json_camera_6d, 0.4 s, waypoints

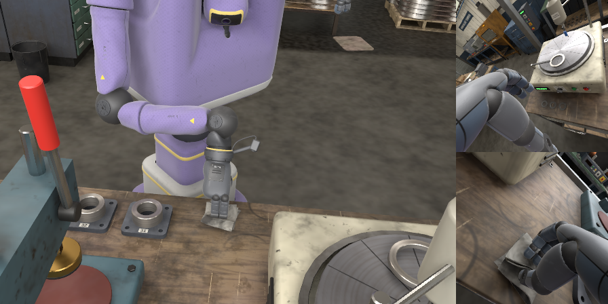R -15 131 1036, -3 74 67, -14 66 -74, 18, tips 17 24 105, 26 57 105, 7 57 105. L 181 -297 868, -6 82 57, -65 -47 60, 83, tips 17 11 104, 26 -92 107, 7 -92 107. Camera 718, 6 -82 -57
{"right": {"position": [-0.015, 0.131, 1.036], "rotation": [0.990, 0.113, -0.081, -0.135, 0.660, -0.739], "gripper": 0.018, "thumb": [0.017, 0.024, 0.105], "index": [0.026, 0.057, 0.105], "middle": [0.007, 0.057, 0.105]}, "left": {"position": [0.181, -0.297, 0.868], "rotation": [-0.756, 0.339, -0.560, -0.652, -0.467, 0.597], "gripper": 0.083, "thumb": [0.017, 0.011, 0.104], "index": [0.026, -0.092, 0.107], "middle": [0.007, -0.092, 0.107]}}

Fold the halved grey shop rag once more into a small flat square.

{"right": {"position": [-0.014, 0.124, 1.037], "rotation": [0.990, 0.118, -0.077, -0.139, 0.725, -0.674], "gripper": 0.041, "thumb": [0.017, 0.014, 0.105], "index": [0.026, 0.071, 0.107], "middle": [0.007, 0.071, 0.107]}, "left": {"position": [0.181, -0.297, 0.868], "rotation": [-0.756, 0.340, -0.560, -0.652, -0.467, 0.598], "gripper": 0.083, "thumb": [0.017, 0.011, 0.104], "index": [0.026, -0.092, 0.107], "middle": [0.007, -0.092, 0.107]}}
